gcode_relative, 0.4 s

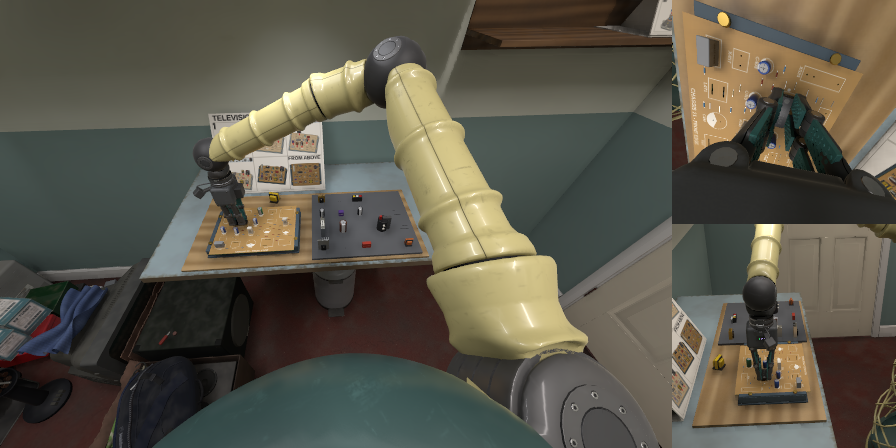R 781 21 66, 0 0 -100, 94 -35 0, 14. Camera 123 -34 627, 63 -29 -72, -42 -91 0

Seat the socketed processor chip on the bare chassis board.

G91 G1 X0.3 Y-0.6 Z-4.4 A0.0 B0.0 C0.0 S0.2
